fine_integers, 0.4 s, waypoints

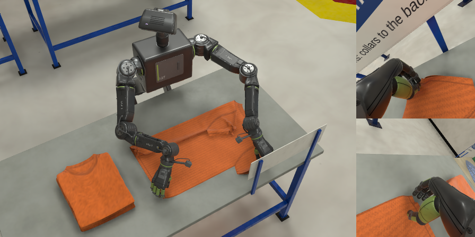R 624 -287 32, 0 1 -100, 62 -79 0, 39, tips 14 19 124, 21 74 125, 4 74 125, -12 75 121, -28 76 109. L 702 207 47, 3 1 -100, -97 -23 -3, 0, tips 16 -43 122, 21 -56 125, 4 -54 124, -12 -52 122, -28 -53 109. Base. Camera 1519 -645 1721, -58 28 -77, 45 89 -1
62359,-28747,3226,-29651,-10223,-76,3941,1449,1948,12412,2118,7382,12516,374,7396,12487,-1249,7451,12142,-2783,7626,10927,70187,20668,4736,-24422,19377,-311,0,1579,-4333,12176,2094,-5602,12461,388,-5352,12373,-1227,-5151,12202,-2796,-5323,10913,0,0,0

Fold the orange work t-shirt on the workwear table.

62381,-28702,1670,-29651,-10233,-69,3970,1462,1921,12414,2111,7307,12513,378,7318,12482,-1245,7372,12137,-2775,7583,10924,70187,20654,4739,-24421,19376,-312,0,1666,-4899,11970,2051,-5018,12254,395,-5326,12317,-1228,-5142,12202,-2788,-5320,10914,-24,0,0
